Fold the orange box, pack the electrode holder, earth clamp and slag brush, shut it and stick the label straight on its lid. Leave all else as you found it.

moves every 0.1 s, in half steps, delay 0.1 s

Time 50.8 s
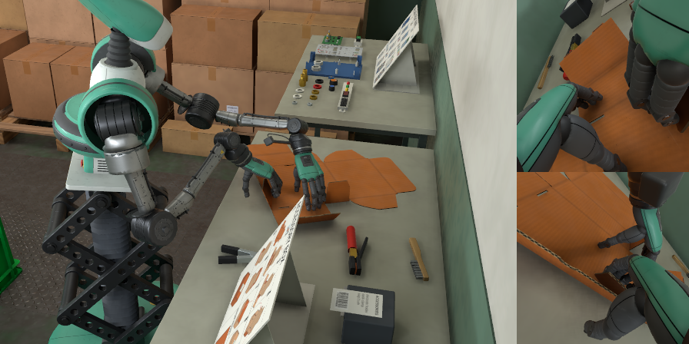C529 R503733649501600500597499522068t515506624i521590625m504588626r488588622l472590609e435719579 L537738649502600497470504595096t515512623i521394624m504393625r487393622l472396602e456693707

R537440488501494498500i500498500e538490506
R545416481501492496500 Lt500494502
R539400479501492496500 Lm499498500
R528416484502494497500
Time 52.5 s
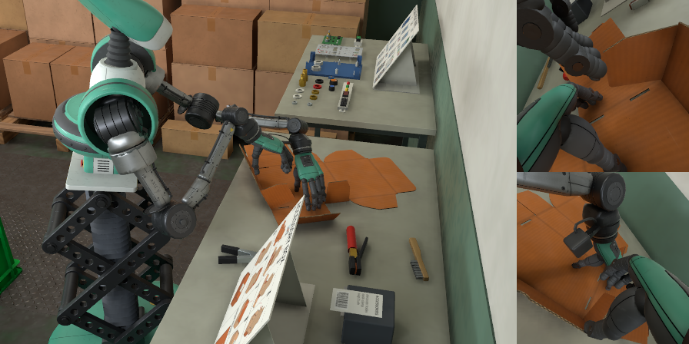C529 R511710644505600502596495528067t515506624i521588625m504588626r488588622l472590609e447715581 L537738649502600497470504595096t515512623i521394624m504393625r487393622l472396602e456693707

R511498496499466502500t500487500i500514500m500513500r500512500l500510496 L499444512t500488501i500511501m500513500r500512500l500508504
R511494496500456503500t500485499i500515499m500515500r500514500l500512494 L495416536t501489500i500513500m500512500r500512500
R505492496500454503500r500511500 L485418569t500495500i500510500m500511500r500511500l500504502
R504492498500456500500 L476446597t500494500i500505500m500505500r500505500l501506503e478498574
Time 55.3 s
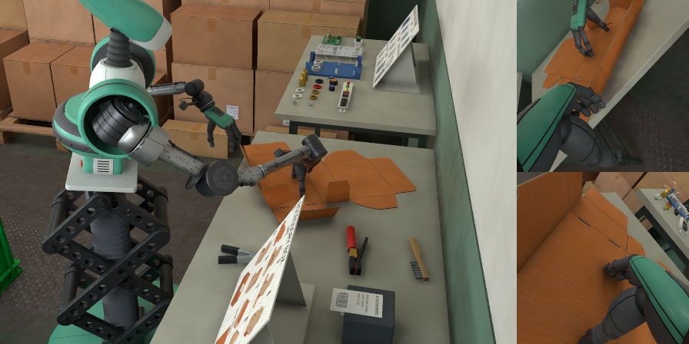C529 R535738669501600504487496599096t515486622i521606624m505605624r488607622l473601604e474693596 L472732717509599497408510539067t515494624i521412625m504413625r487412622l473409609e365698741

L583496503496448495500m500499500
Rt500503501 L590484488498454496500e583568455
Rm498504502 L587486469500464497500e592562452
Rt500503501 L579490450500474503500e598550452
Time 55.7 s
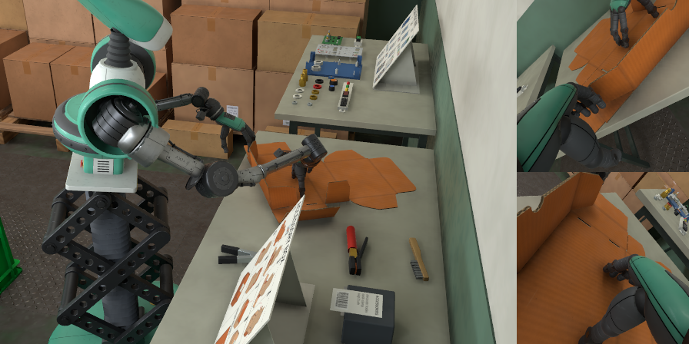C529 R535738669501600504487496599096t515487623i521606624m505605624r488607622l473601604e474693596 L488731716515599498401515506067t515494624i521412625m504413625r488411622l473409609e380711732

L567494436501480508500
R499538494m497504501 L550502425501482511500i500499500
Rm497504501 L532510416500482513500
L508518415499484514500i500499500
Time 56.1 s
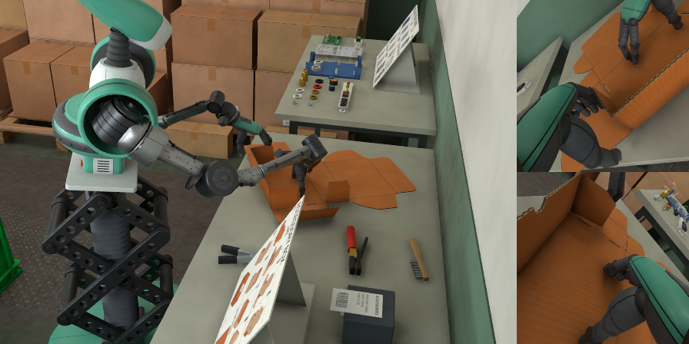C529 R535738669501600505487495599096t515487623i521606624m505605625r488607622l473602604e474693596 L499730703510600501401510491067t515494624i521412626m504412625r488411622l473409609e398718721

L487522419497484513500
Rt500503501 L474522439497488510500
Rm497505501 L474514462500492507500i501500500
L490496487500498503500
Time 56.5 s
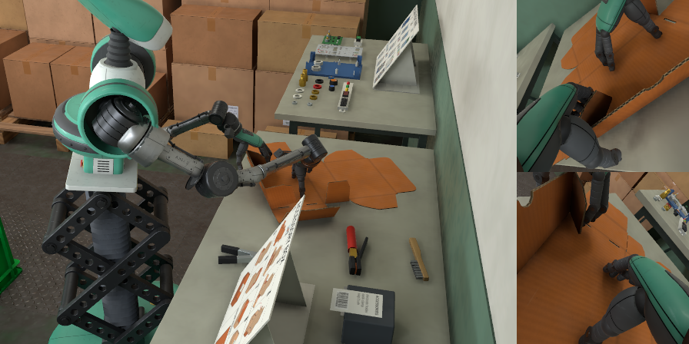C529 R535738669501600505487495599096t515488623i521606624m505606626r488607622l473602604e474693596 L495734688502600500402502480068t515494624i521411625m504412625r488411622l473409609e399721712

L508474506500502500500
Rm497505500 L526448522500506497500
L534426534500508497500i500501500
Rm496505500 L539412541501510496500
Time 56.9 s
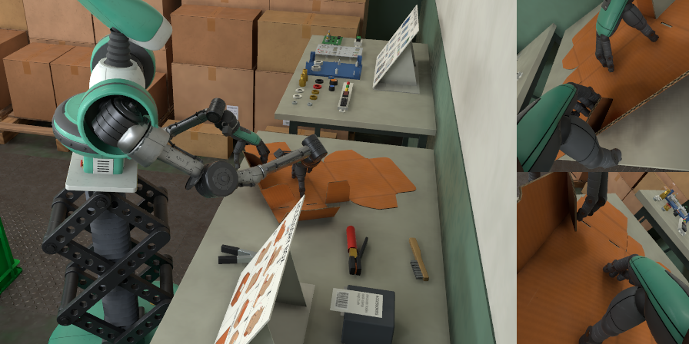C529 R535738669501600505487495599096t515488623i521606624m504606626r488607622l473602604e474693595 L496726689503600501402503482068t515494624i521411625m504412625r488411622l473409609e405720714

L544412544501516496500
Rm496505500 L561438555502526497500
L581468565502536497500
Rt501502501 L593488572502540497500
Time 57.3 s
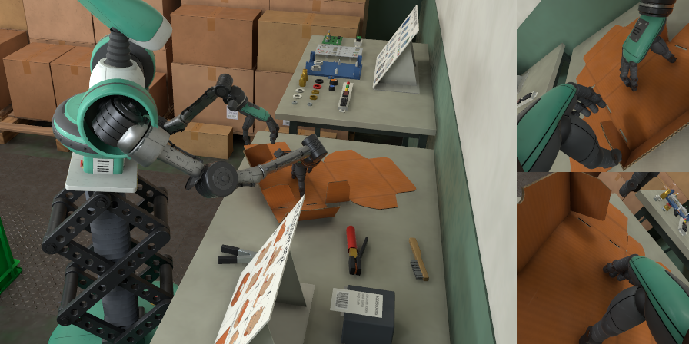C529 R535738668501600505487496599096t515488623i521606624m504607625r488607622l473602604e474693596 L506711699506600501400506496068t515495624i521412625m504412625r488411622l473409609e418716719

L596494572502542497500
L597496570501542496500
Rm498502501 L597498570501544496500
Rm499501501 L598500573502544494500
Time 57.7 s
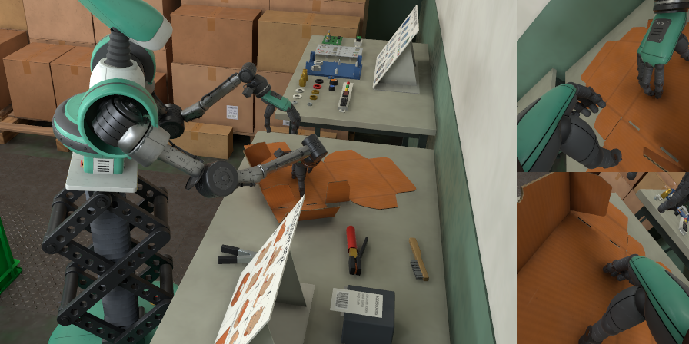C529 R535738669501600504487496599096t515487623i521606624m503609625r488607622l473602604e474693596 L525708713509600500404508526068t515495624i521412625m504412625r488411622l473409609e431707728

L598500573504542495500
Rm499500501 L598500573504542495500
R499538494 L593500566504540495500
Rm499499501 L561502542502526497500
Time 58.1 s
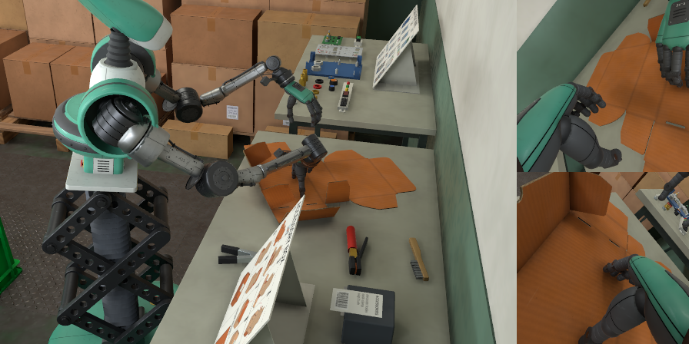C529 R535738669501600504487496599096t515487623i521606624m503609625r488607622l473602603e474693596 L544707728511599499417510555068t515495624i521412625m504412625r488411622l473409609e447691732

L526506515
Rt500504501m499499501
hold
Rm499498502 L506506502
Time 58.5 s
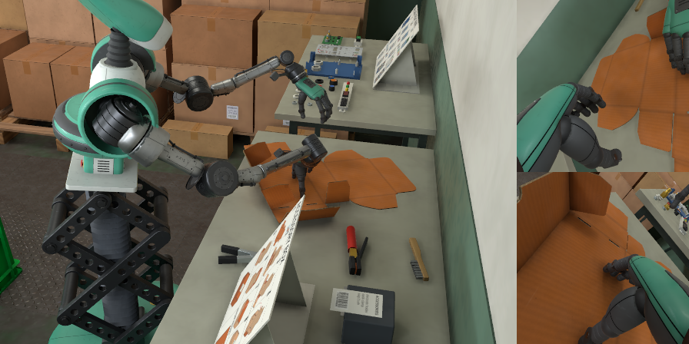C529 R535738669501600504487496599096t515486623i521606624m503608625r488607622l472602603e474693596 L549706731512599499421510561068t515495624i521412625m504412625r488411622l473409609e449688732

Rt500505502
Rt500506502m499497502 Li499499500m500501500
Lt500504501i498495501m500511498r500507499l500502501
Lt500510500i496489500m501533481r500528490l502519502
Rt500506502m500496502 Lt500515499i495486498m502540463r502546467l506545490
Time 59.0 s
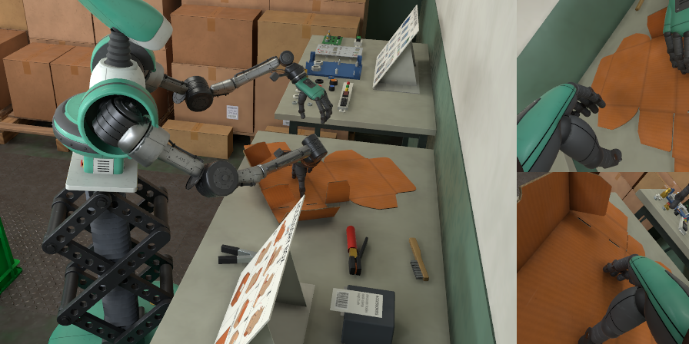C529 R535738669501600504487496599096t515487623i521606624m504608625r488607622l472602603e474693596 L549707731513599499421510561069t515497625i520408626m504418624r488415621l473410609e449688732

Rt500507502 Lt500513498i496489497m502531459r503540452l507551464
Rm500495502 Li498493498m501514471r502521460l503530452
Ll500508463
Lm500502493r500500494l499497483
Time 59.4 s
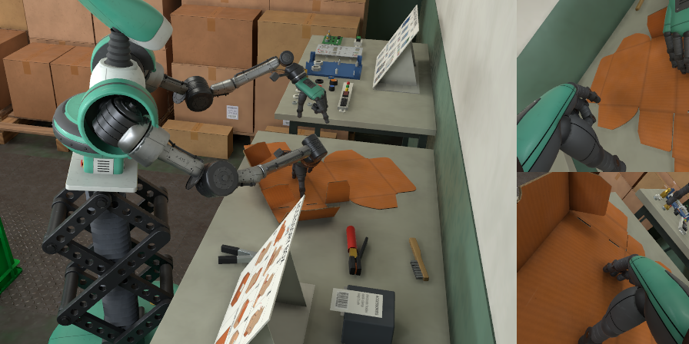C529 R535738669501600504487496599096t516487623i521606624m504608625r488607622l472603603e474693596 L549707731513599499421510561071t515511623i516394623m506456580r490461573l479463570e449688732

Rt499508502m500494502 Lm500500495r500499495l501499494
hold
Rt499509502 L503522502t500490502i499512502
Rm500493502 L502562507500498500500t500485501i499517500r500500498
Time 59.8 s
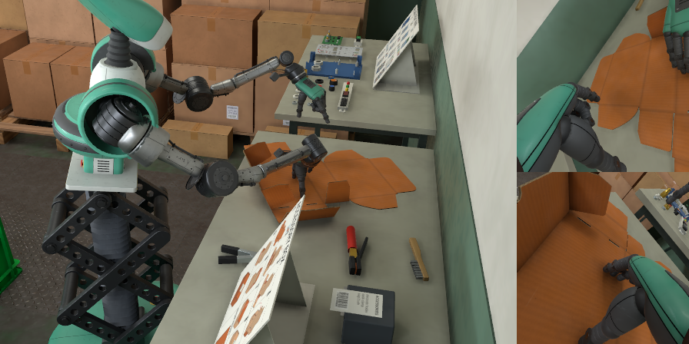C529 R535738669501600504487496599096t515486622i521606624m504608625r488607622l472603603e474693596 L549707731513599499421510561071t515512623i515394623m506457574r490460567l479461560e449688732

Rm500493503 L501594508t500484498i499517496r500500499
Rt499510503m500492503 L501602506499498502500t500488493i500513489
Rt499511503 L502596501t500489486i501511484
Rt499510502m500491503 L503592500500498500500t502489490i501505497
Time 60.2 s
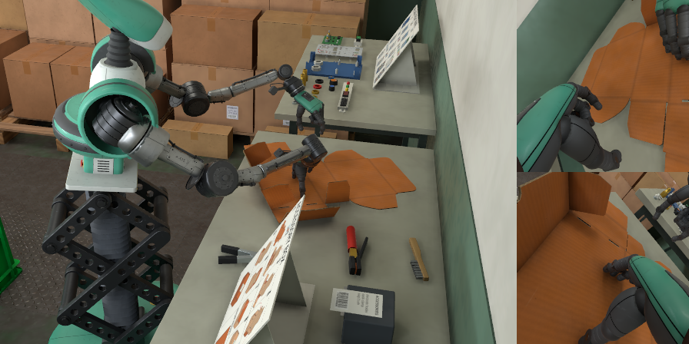C529 R535738669501600504487496599096t515487623i521606624m504608625r488607622l472603603e474693596 L548724732512599499421510560041t515493620i515417617m506457574r490460566l479461559e446694730

L505584496t500487498i501510498m500500498r500500498l500500499
Rt499509502 L505572496t500498495i500501496m501500500r500500499l500500501
Rt499508502m500490502 L506554495t500496496i501504497m500500499l500499500
Rt498507501 L506536492t501488493i502510497m500500498r500499498l500499498
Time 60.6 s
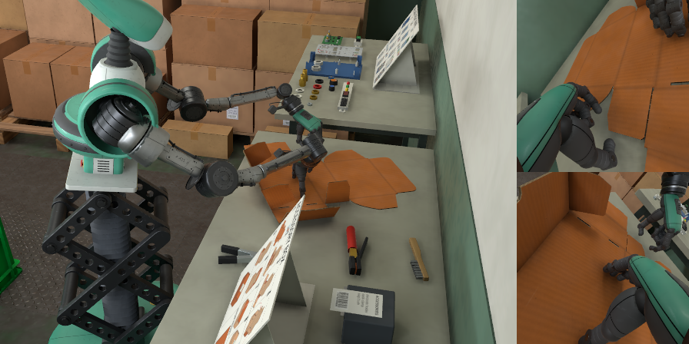C529 R535738669501600504487496599096t516487622i521606624m504609625r488607622l472603603e474693596 L548739731513599499420511559026t516482612i516425610m506457574r490460565l479461559e445696728

Rt498506501m500489502 L507520488t500502497i500498498m500500501r500500501l501500500
L507512485t500499500i500503496m500500499r500500499l500500499
L508510483t500507499i499493498m500500502r500500502l500500501
Rt498506501m500488503 L509508482t501507500i499495499l500500501
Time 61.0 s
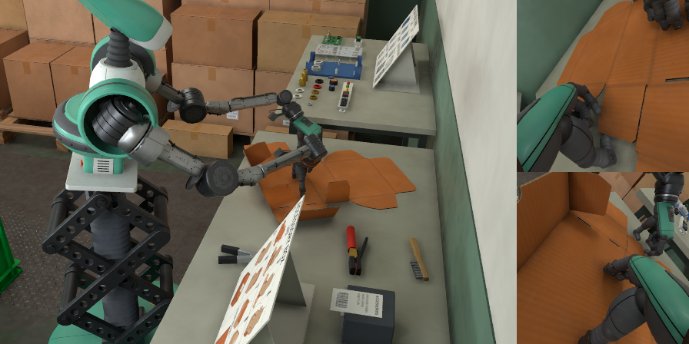C529 R535738669501600504487496599096t515486622i521606624m504608625r488607622l472603603e474693596 L549742729513599499420511559023t514480607i517427607m506457573r490460565l479461558e445697727

L509508482t501507500
Rm500488503 Lt504505500i500497500
Lt506503500
Rm500487503 Lt508502499
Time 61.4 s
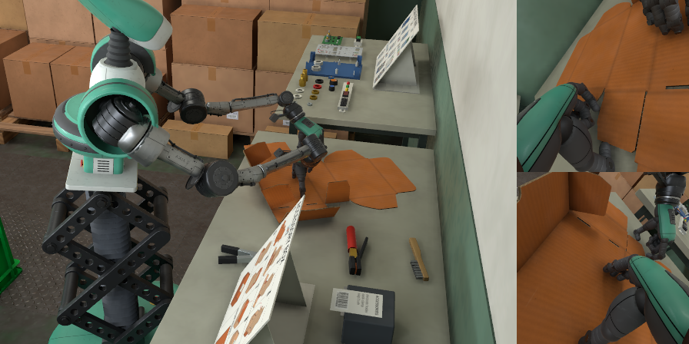C529 R535738669501600504487496599096t515486622i521606624m504608625r488607622l472603603e474693596 L550742727513599500420511559032t511486607i516422607m506457574r490460566l479461560e445697726

Lt509501499
Rt497507501
Rt497507501m500486503 L502508491t509500499
R498542493 L503506487t509500498
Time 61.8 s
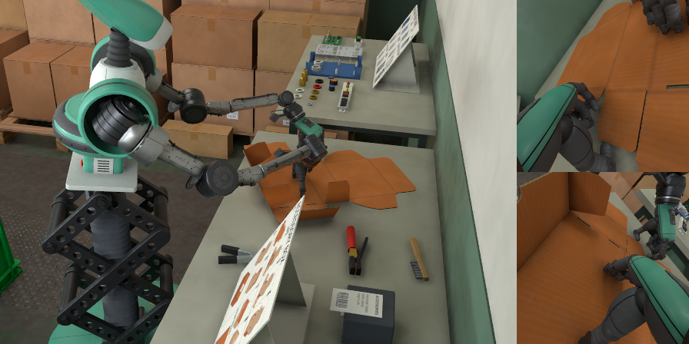C529 R535738669501600504487496599096t515486622i521606624m504608625r488607622l472603603e474693596 L550742727513599500420511560032t513486608i516422607m506457574r490460566l479461560e445697726

R498544493 L504500485t509499498
L507492485t509499498
R499544492m500486503 L507484485
L506480482t510498498
